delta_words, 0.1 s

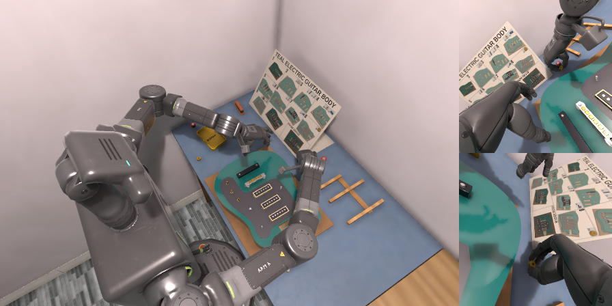R 215 1029 573, 13 99 0, -3 0 100, 9, tips 15 34 125, 24 58 126, 6 57 125, -9 40 60, -20 39 54. L 26 933 620, 0 100 0, -90 0 -43, 79, tips 16 2 125, 21 -92 126, 4 -92 126, -16 -136 106, -28 -60 108. Base. Camera 1890, -7 84 54, 100 9 0

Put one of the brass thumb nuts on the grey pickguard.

R left 17 up 31 near 23 ccw 10 tipleft 1 close 9t500509498i499494498m500495498r500500498l500500498 L right 0 close 1t500500500m500500500r500500500l500499500 B500500500
